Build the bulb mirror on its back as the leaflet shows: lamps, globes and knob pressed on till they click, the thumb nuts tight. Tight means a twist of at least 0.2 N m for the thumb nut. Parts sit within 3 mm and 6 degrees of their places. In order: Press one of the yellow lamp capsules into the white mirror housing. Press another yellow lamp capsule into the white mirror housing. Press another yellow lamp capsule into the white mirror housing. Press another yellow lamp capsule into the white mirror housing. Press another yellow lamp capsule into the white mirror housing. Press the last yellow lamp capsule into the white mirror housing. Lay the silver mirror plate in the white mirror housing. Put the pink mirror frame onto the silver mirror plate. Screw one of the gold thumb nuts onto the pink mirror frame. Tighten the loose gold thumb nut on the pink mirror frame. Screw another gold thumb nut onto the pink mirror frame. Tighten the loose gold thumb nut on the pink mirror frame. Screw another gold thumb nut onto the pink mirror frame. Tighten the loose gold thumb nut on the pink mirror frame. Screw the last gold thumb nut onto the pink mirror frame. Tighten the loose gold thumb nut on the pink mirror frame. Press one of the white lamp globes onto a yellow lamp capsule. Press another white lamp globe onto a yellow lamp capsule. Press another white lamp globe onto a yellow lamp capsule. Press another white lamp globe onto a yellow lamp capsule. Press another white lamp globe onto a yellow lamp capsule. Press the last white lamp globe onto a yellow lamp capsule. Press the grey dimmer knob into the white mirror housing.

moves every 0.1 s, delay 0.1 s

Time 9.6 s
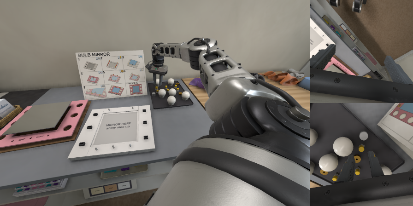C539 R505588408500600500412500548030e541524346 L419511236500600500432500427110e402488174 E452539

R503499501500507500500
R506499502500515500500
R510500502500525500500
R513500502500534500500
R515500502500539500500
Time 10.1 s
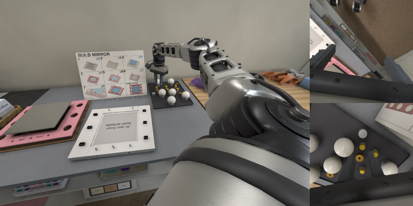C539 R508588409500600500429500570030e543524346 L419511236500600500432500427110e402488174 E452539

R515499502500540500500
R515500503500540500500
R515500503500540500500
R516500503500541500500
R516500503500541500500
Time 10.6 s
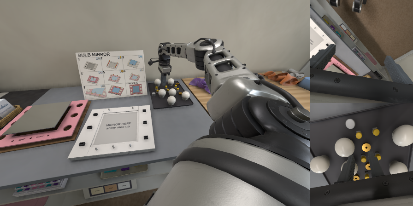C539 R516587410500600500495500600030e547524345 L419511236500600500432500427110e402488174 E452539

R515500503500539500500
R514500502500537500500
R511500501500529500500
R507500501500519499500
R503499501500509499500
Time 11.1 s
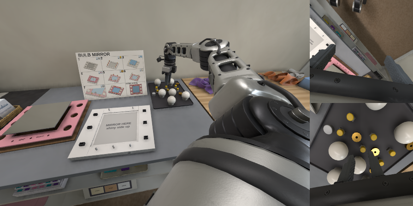C539 R524587412500600500557500582030e550524345 L419511236500600500432500427110e402488174 E452539

hold
R500500500
hold
R500502500
R500508500
R500516500
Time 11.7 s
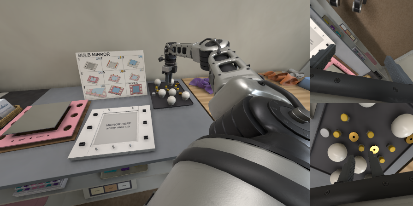C539 R524588412500600500559500581030e550525345 L419511236500600500432500427110e402488174 E452539

R500525500
R500530500
R500526500
R500518501501500501500
R499509500
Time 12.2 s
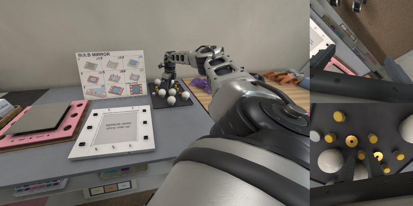C539 R524601412500600500559500581030e549530346 L419511236500600500432500427110e402488174 E452539

R500503500
hold
R500500500500500500470
hold
hold
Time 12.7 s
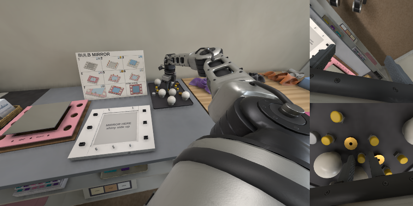C539 R524602412499600501559500581015e549531346 L419511236500600500432500427110e402488174 E452539

hold
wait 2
R500490500
R500478500
R500464499
R498459495
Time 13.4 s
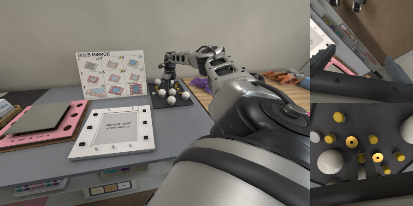C539 R524596412499600501559500581015e551527345 L419511236500600500432500427110e402488174 E452539

R491471480
R484487464
R480497454499501499500
R477500450499501500500
R476501449
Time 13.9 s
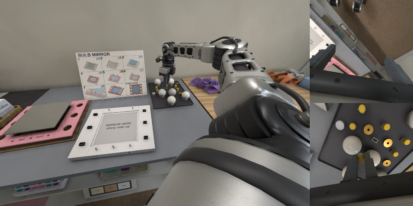C539 R517585396500600501559499580015e564524340 L419511236500600500432500427110e402488174 E452539

R476500449499501500500
R476500449
R476501449499501500500
R476501449
R476501449499501500500e497494501
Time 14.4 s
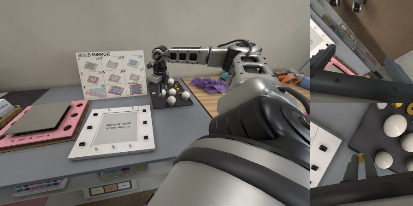C539 R504585369500600501561499580015e569525338 L419511236500600500432500427110e402488174 E452539

R476501449
R476501449499501500500
R477502449
R478503452499501501500
R484509467
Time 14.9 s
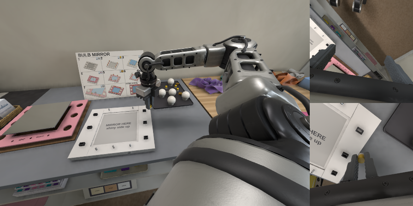C539 R491586343500600501562499579015e562521341 L419511236500600500432500427110e402488174 E452539

R492516484
R498514496
R500506499500500500500
hold
hold
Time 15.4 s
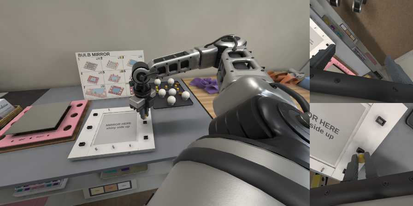C539 R488591336500600500562500578015e559522342 L419511236500600500432500427110e402488174 E452539

R499506499
R499513498e495498501
R499517499e495500502 Le502498498
R499516500
R500516500
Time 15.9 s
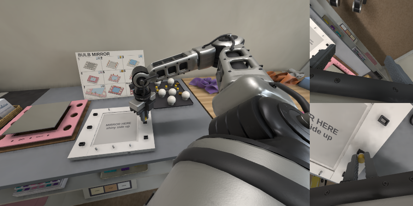C539 R488596336500600500562500578015e557522343 L419511236500600500432500427110e402488174 E452539

R500515500
R500516500
R501514500
R501507500
R501500500
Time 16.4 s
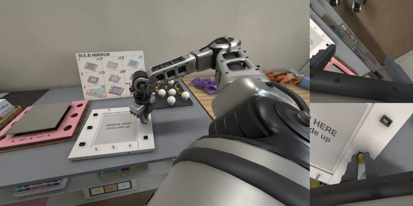C539 R487598336499600501562500578015e556523344 L419511236500600500432500427110e402488174 E452539

R501497500
R500496500
R500495500
hold
hold
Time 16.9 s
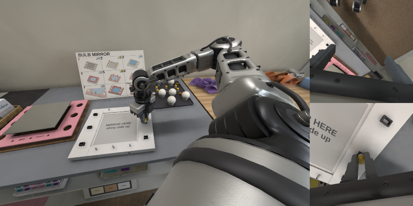C539 R488597335500600501562500578015e557523343 L419511236500600500432500427110e402488174 E452539

hold
R501499500500500500515
hold
hold
hold
hold
